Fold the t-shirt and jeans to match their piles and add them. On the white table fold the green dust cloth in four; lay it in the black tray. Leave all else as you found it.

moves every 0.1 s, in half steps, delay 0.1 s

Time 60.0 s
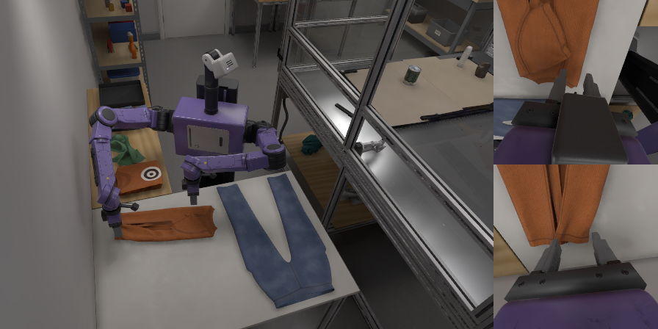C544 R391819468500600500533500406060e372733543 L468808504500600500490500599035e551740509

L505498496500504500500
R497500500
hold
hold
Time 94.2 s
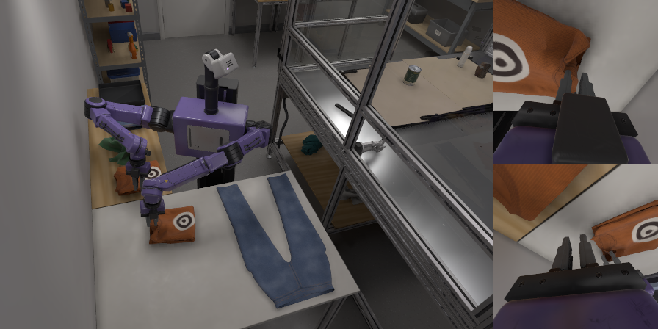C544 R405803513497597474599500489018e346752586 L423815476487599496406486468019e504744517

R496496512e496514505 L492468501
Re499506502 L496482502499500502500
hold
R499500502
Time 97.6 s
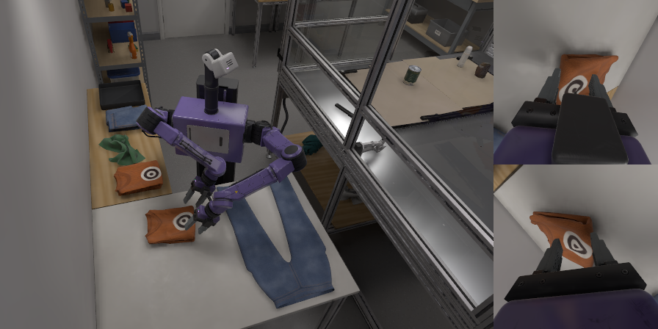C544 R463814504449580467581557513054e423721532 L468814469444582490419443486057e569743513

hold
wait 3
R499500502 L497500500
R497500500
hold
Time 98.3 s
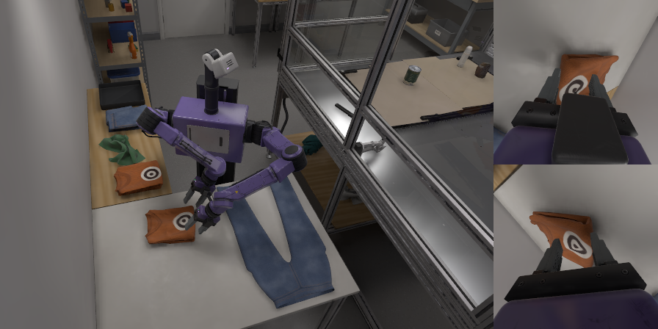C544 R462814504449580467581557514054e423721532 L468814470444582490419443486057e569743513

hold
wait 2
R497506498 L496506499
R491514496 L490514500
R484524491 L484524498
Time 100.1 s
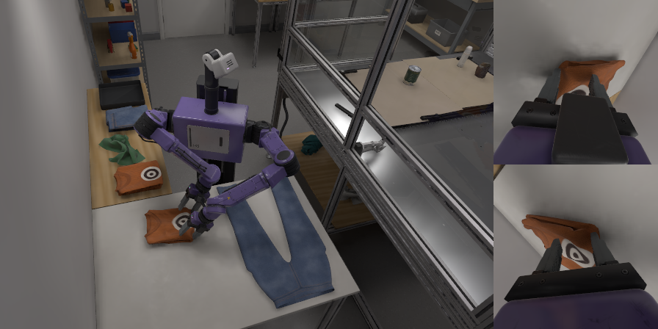C544 R457822500449580467581557514055e421725529 L462823469444582490419443486057e562747509

hold
R500506500499500502494 L502502501500500500493
R503508500499500502488 L504504501500500500487
R506510499 L507506500
R507506500500500500495 L507504500500500500493
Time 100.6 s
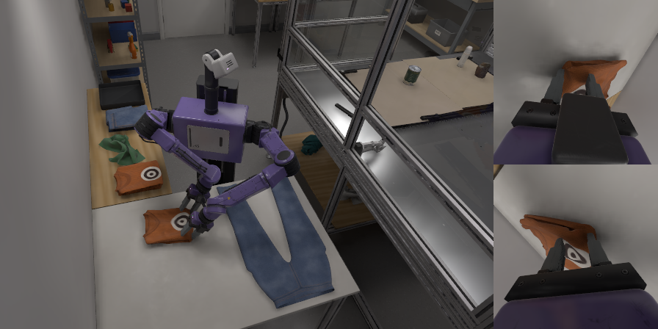C544 R457823500449579467581557513043e422726529 L462824469444582490419443486044e562747510

R506506502 L507506500
R506506502500500500492 L507506500500500500494
R507506500 L507506500
R507506500500500500495 L509504501500500500494
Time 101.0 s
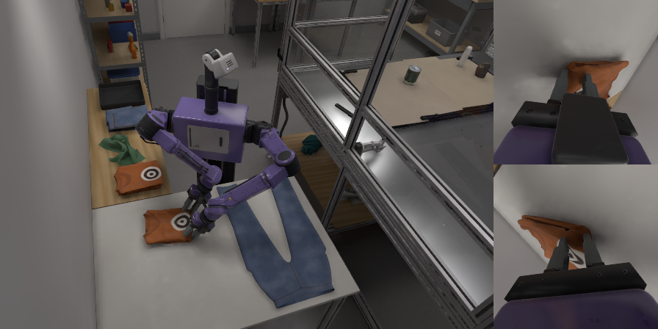C544 R458824500449579467581558514030e423727529 L464825469444582490419443486031e563747510

R507506500 L508504503
R507506500500500500494 L508506503500500500494
R507506500 L506506502
R506504502500500500494 L507506500500500500494
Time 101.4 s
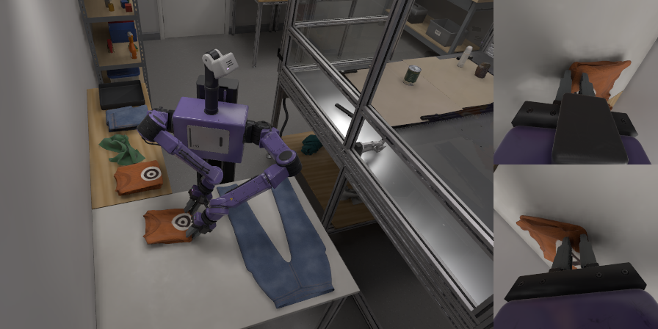C544 R460825500449579467581558513019e424728528 L465826469444582490419443486019e564748510

R506506502 L507506500
R506506502 L507506500
hold
R503502500
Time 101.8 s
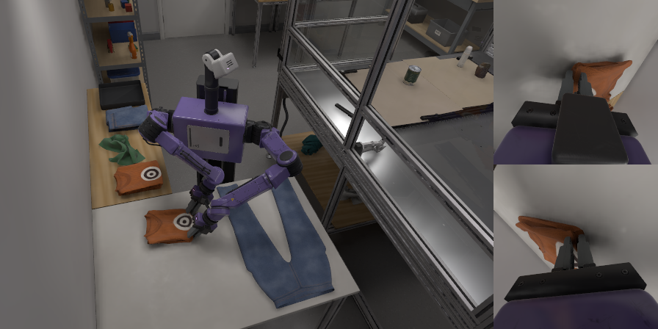C544 R461826501449579467581558513013e425728528 L466826469444582490419443486014e565748510

hold
R500500500500500500495 L500502500500500500493
L500500500
R500500500
hold
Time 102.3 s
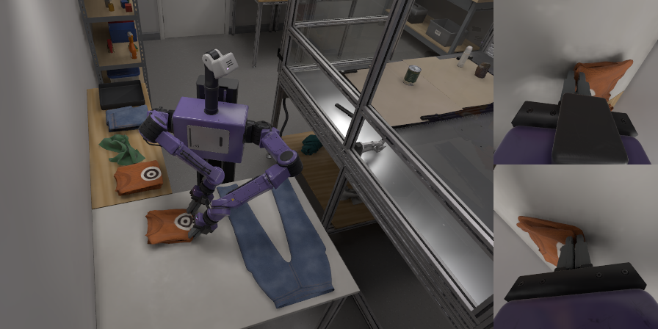C544 R461826501449579467581558513007e425728528 L466826469443582490419443486008e565748510

R500500500500500500495
hold
hold
hold
hold
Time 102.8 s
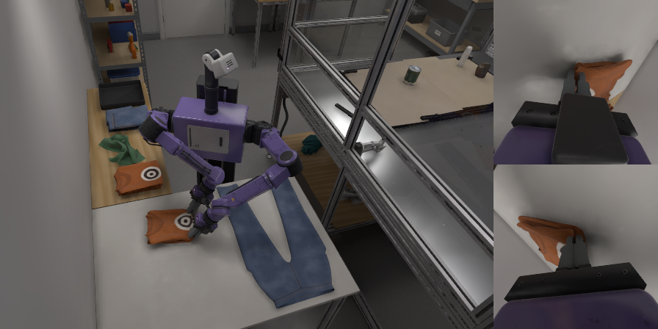C544 R461826501449579467580558513004e425728528 L466826469443582490419443486008e566748510

hold
hold
L500500500
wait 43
R500500500
hold
hold
R500500500
R500500500501500498518
R496492499
R491482499500500500540
R490474497
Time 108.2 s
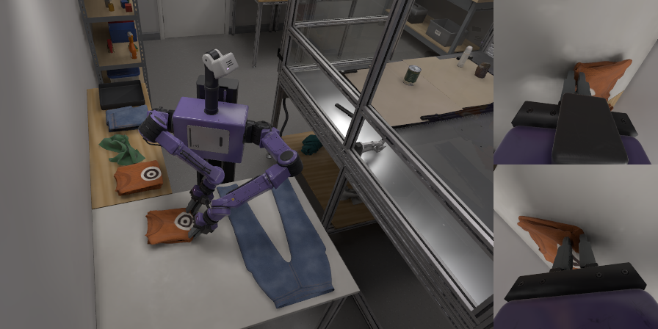C544 R460825501449579467581557514033e424727528 L466826469443582490419443486008e566748510

R496476499500500500509 L501500498
R506478499
R515482503500500500504
R520488502
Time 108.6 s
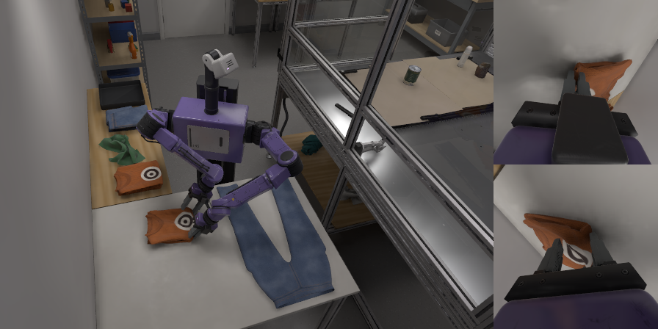C544 R460821500449579467581557514056e423725530 L466826469443582490419443486008e566748510

R520494502
R513506502 L499500502
R507520500
R500522500
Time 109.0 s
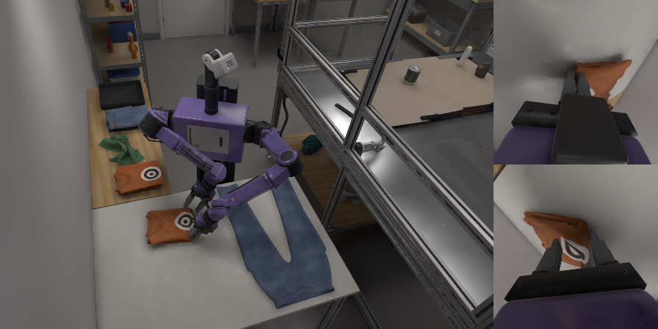C544 R463820501449579467581558514056e425725530 L466826469443582490419443486008e566748510

R500516500
hold
hold
hold
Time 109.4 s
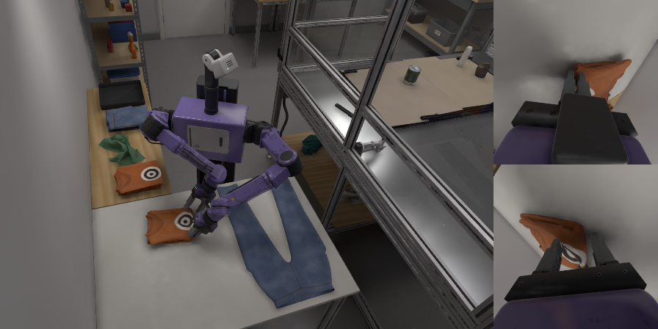C544 R463823501449579467581558514056e426727529 L466826469443582490419443486008e565748510

R491500499
R482500497
R476500495
R474500496
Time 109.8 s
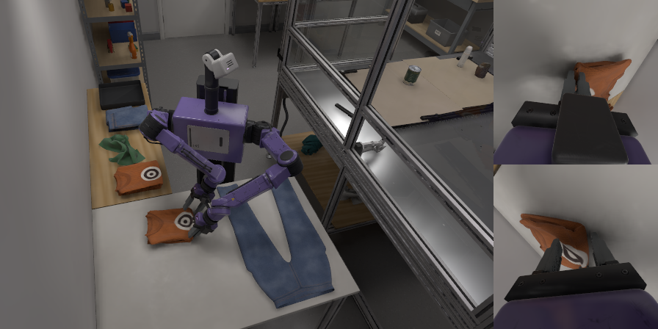C544 R461823501449579467581558514056e425726529 L466826469443582490419443486008e565748510

R474500496
R477500498500500500493
R487502498
R498504499500500500493 L501502498
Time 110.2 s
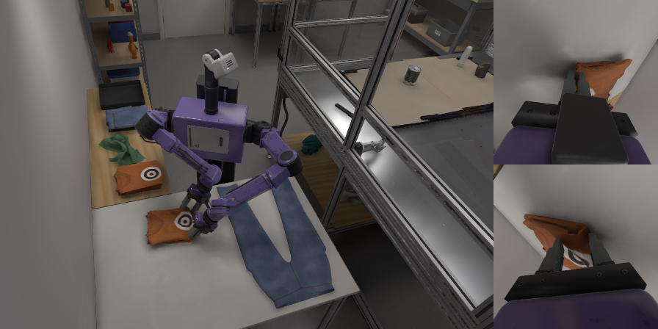C544 R457823500449579467581558514049e421726529 L466826469443582490419443486008e565748510

R504506501
R509506501500500500491
R509506501 L500500500
R509506501500500500494
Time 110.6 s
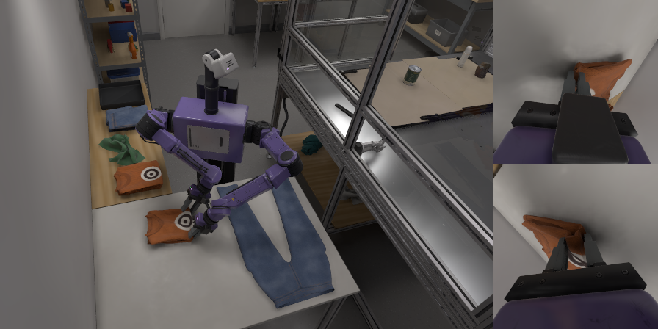C544 R458824500449579467581558514033e422726529 L466826469443582490419443486008e566748510

R507506500
R507506500500500500492
R509506501
R509506501500500500493
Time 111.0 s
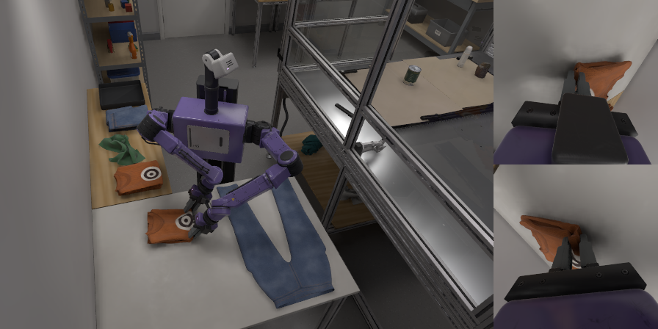C544 R459825500449579467581558514019e424727528 L466826469443582490419443486008e566748510

R509506501
R507506500
R504504501
hold
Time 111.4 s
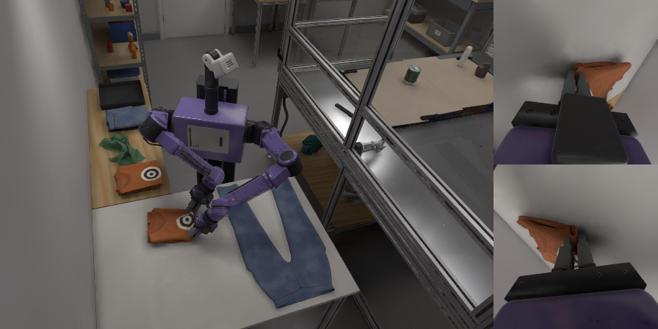C544 R461826500449579467581558514013e425728528 L466826469443582490419443486008e566748510

hold
R500500500500500500495
hold
hold
hold
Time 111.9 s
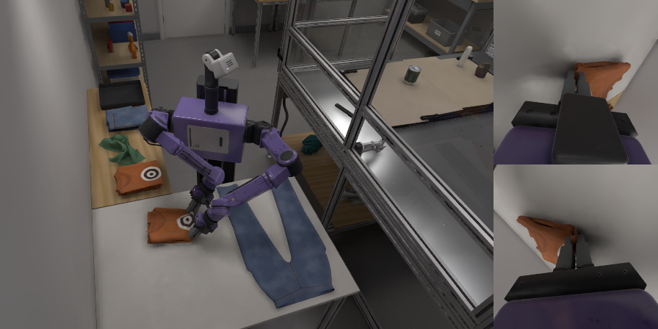C544 R461826501449579467580558513010e425728528 L466826469443582490419443486008e566748510

R500500500500500500495
R500500500500500500495
hold
hold
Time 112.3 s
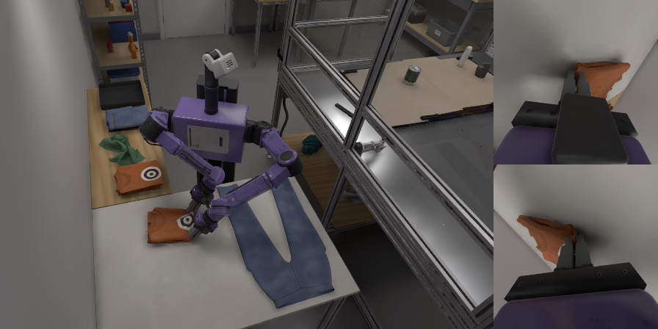C544 R461825501449579467580558513008e426728528 L466826469443582490419443486008e566748510

hold
R499500502
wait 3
R500486500 L498486499
R498470499 L498470499
R498452499 L497452500
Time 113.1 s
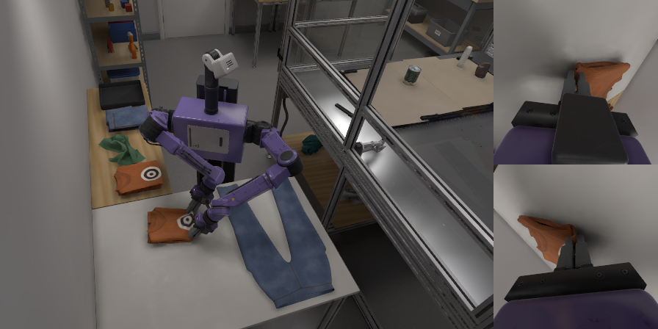C544 R461824501449579467580558514008e425727529 L466825469443582490419443486008e566747511

R496444499 L496444499e507480507
R493438500500498500500 L493438500e504480508
R488438499 L490436497500498500500e501476508
R481438496500494500500 L485438497500494500500e494470508
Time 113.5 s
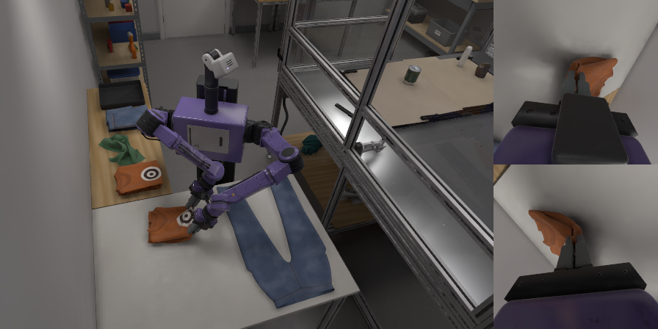C544 R460815500449579467581558514007e421721532 L465816469444582490419443486008e566743512

R471442496500492500500 L481442499500492500500
R467448494500490500500 L477450498500490500500
R469458495500492500500 L480458498500492500500
R478472496500494500500 L485472497500494500500
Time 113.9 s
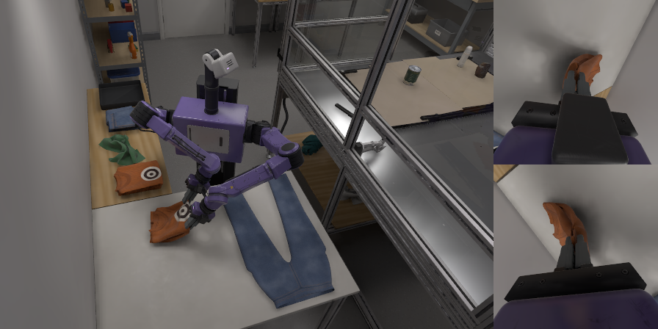C544 R456805500451579464580557518007e414715537 L462806469444582488420443482008e564737513

L494486498
R498496499
hold
hold
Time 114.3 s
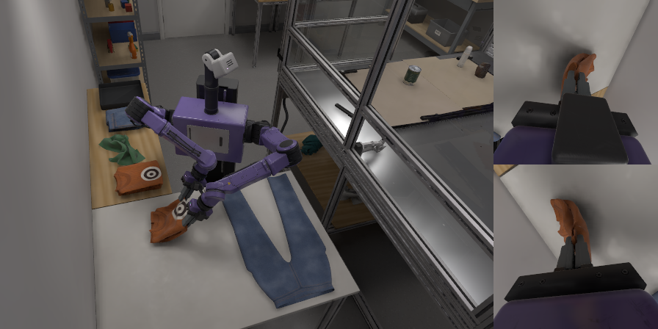C544 R454803499452580463580557519007e412714538 L461804468444582487420443481008e563736513

hold
R499496502 L499496502
R499488502e495494496 L499488502e500490500
R500476500e495480496 L500476500e500478500
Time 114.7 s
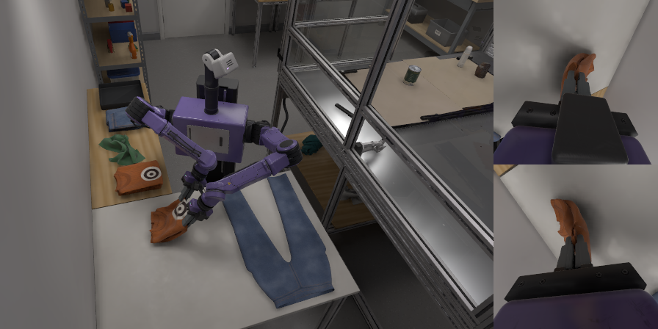C544 R454802499452579463580557519007e412714538 L461803468444582487420443481008e563736514

R500462500e498464496 L500462500e500462500
R500448500e500450500 L500450500e500452500
R500436500e499442504 L500436500e500442503
R500434500e499442504 L500434500e500442503
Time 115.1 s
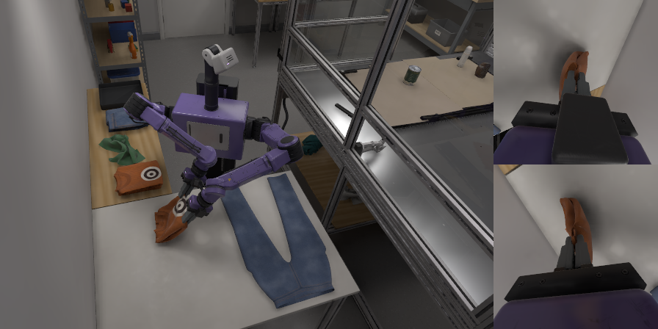C544 R454796499452580463580557519007e411709538 L461797468444582487420443481008e563731514

R500440500e500444503 L500438500e500444503
R499446502e500446500 L500446500e500448500
R500448500e500446500 L500448500e500446500
R500446500e500446500 L500446500e500446500
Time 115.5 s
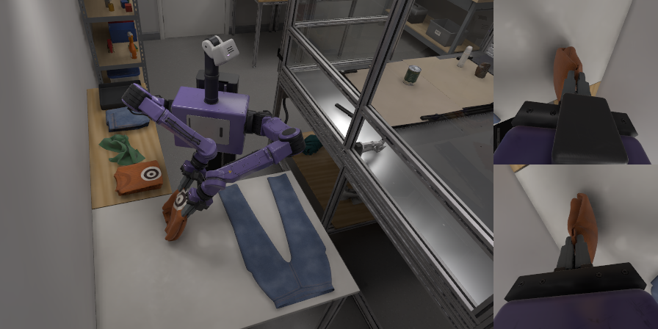C544 R454784499452580463580557519007e411697539 L461785468444582487420443481008e563719514

R500448500e501448498 L500448500e500448500
R499448502e501448498 L499448502e500448500
R499448502e501448498 L500448500e500448500
R500448500e501448498 L500448500e500446500
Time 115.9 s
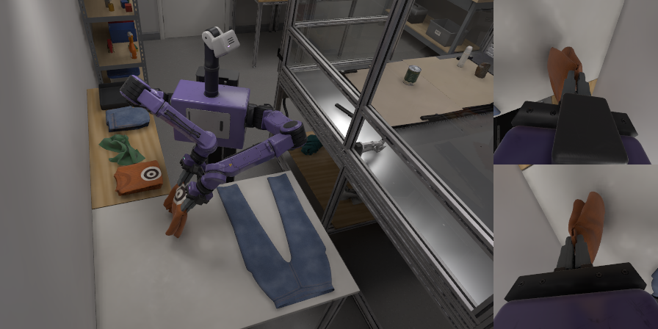C544 R454776499452579463580557519007e411688539 L461776468444582487420443481008e563710514

R500446500e500446500 L500446500e500446500
R500446500e502446501 L500446500e500446500
R500448500e502446501 L500448500e500448500
R500448500e500448500 L500448500e500448500
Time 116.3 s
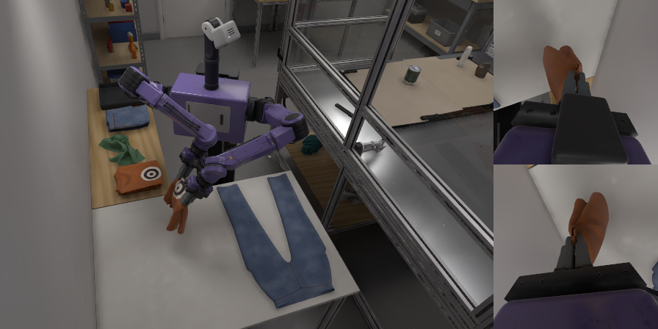C544 R454767499452580463580557519007e411679539 L461767468444582487420443481008e563701514

R500450500e501450498 L500450500e500448500
R500454500e501452496 L500456500e500450497
R500466500e505460494 L499466502e500460497
hold
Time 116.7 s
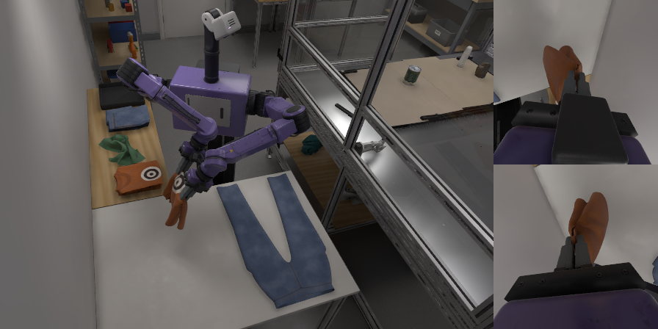C544 R454759499452580463580557519007e411673538 L461760468444582487420443481008e563695514

hold
hold
hold
hold
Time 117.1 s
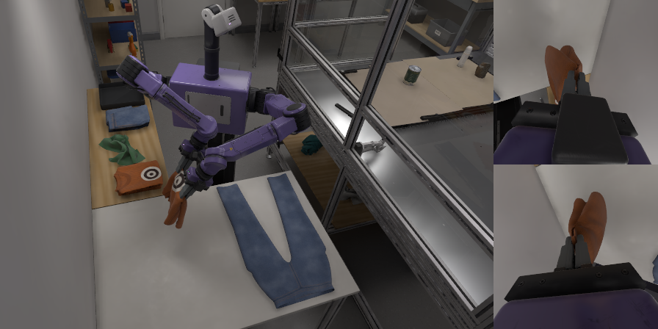C544 R454758499452579463580557519007e412670538 L461759468444582487420443481008e563692513

hold
R500498503
hold
hold
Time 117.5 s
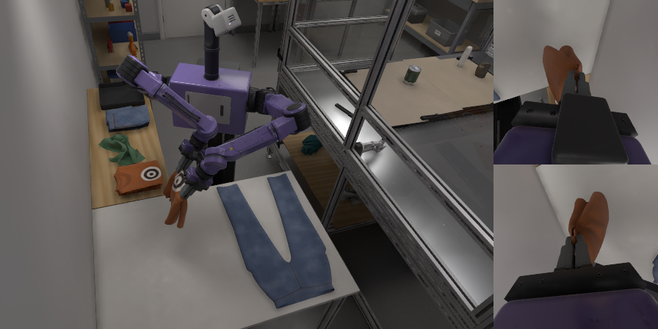C544 R454758499452579463580557519007e411670538 L461759468444582487420443481008e563692513

hold
hold
hold
B497500495
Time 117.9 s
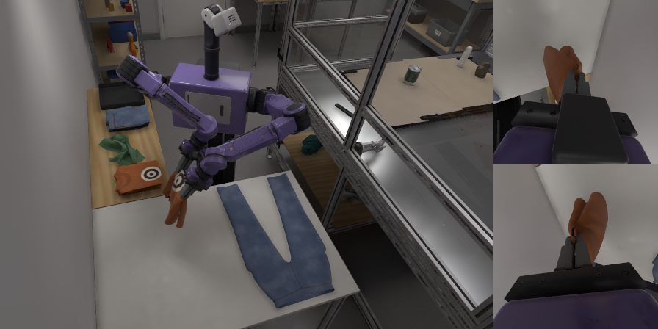C544 R454758499452580463580557519007e411670538 L461759468444582487420443481008e563692513

B491500483
B483501467
R496498505 B475501452
R494496508 L494496508 B469502440
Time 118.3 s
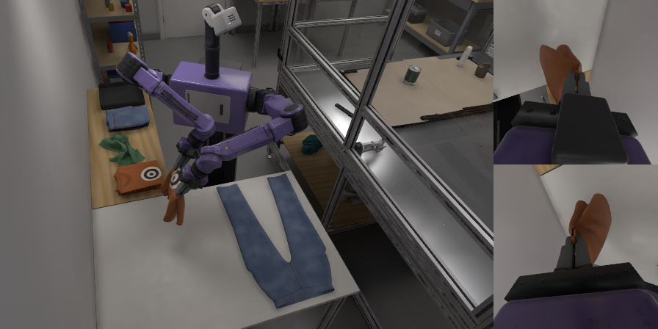C544 R447758507449580468581557513007e408670549 L452759475443582491419443487008e557692513

B464502431
B461503424
L500498500 B459503422
B459503422
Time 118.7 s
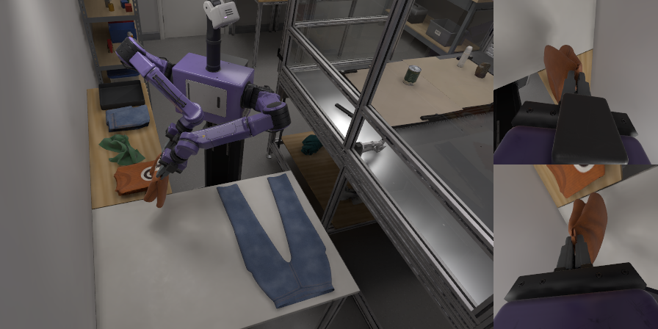C544 R433758528444580477582557498007e403669572 L432759497443582501418443502008e545692513

B461503427
B465502433
B470502443
B476501456
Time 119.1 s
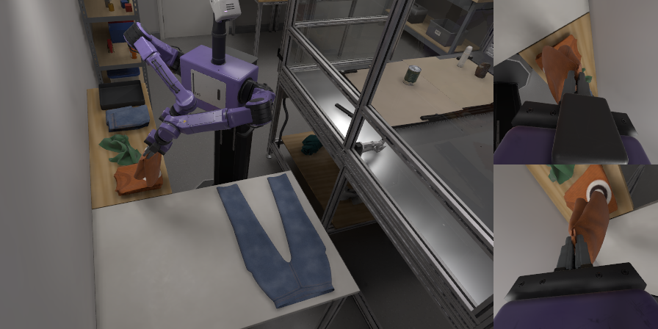C544 R422758558440580489580557480007e402669611 L414758527444582514420443520008e525692519

L502502494 B484501469
B492500485
R502502494 L503502492
R500502493 L502502494
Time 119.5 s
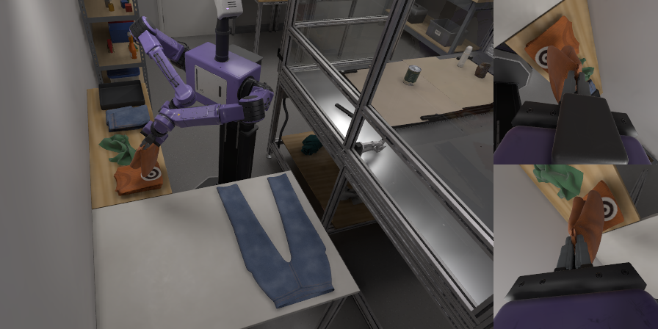C544 R420758565440579493578557476007e404669620 L411759535445582517422443524008e521692521

hold
hold
hold
hold
